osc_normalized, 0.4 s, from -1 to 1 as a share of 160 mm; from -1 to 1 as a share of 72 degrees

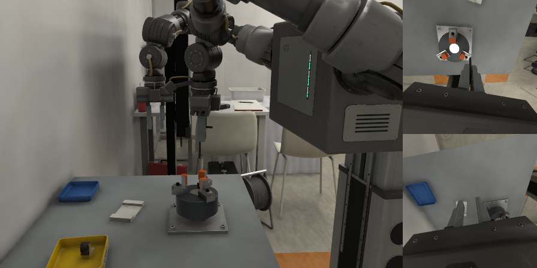R 458 -292 213, 0 9 -100, -100 2 0, 26. L 339 -102 223, 1 -11 -99, -27 -96 10, 4. Base. Camera 460 784 457, -13 -96 -25, -99 13 0

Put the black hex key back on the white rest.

[-0.031, 0.541, 0.340, 0.357, 0.006, 0.033, 0.52, 0.442, -0.038, 0.251, -0.400, 0.055, 0.159, 1.00, 0.000, 0.000, 0.000]
